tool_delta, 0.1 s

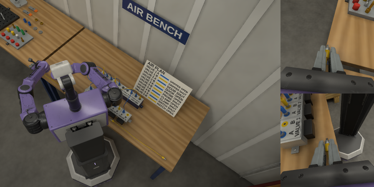R -351 1620 838, 62 62 -48, -61 0 -79, 13. L -743 1619 1090, -72 58 40, 49 0 87, 13. Base. Camera 1657, 9 87 48, 99 -11 0

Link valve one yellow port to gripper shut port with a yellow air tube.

R501500499500500500487 L500500500500500500487 B500500500
